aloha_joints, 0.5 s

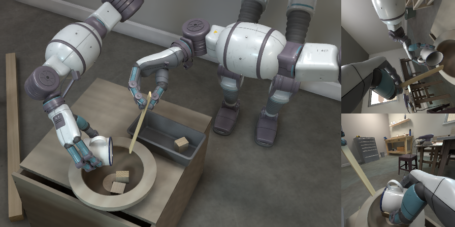R joints 58 40 -10 69 93 -68 -28, 769 -395 509, -16 59 -79, 93 36 8, 74, tips 21 10 153, 30 106 155, 6 104 154. L joints 106 7 -103 106 -16 -78 26, 710 -260 704, 92 21 -34, -27 95 -16, 0, tips 22 -48 153, 29 -68 154, 6 -66 154. Torso joints 241. Camera 1464 14 1483, -68 -18 -71, -31 95 5
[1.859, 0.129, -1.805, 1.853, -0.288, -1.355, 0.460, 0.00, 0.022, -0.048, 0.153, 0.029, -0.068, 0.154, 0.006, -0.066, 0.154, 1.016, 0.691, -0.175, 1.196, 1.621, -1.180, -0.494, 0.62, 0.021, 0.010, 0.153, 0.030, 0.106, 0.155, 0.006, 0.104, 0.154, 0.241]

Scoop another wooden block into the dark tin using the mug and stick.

[1.719, 0.182, -1.873, 1.796, -0.567, -1.376, 0.685, 0.00, 0.024, -0.069, 0.145, 0.029, -0.057, 0.150, 0.006, -0.057, 0.149, 0.961, 0.752, -0.270, 1.423, 1.295, -0.981, -0.408, 0.50, 0.024, 0.039, 0.150, 0.030, 0.087, 0.153, 0.006, 0.095, 0.153, 0.241]
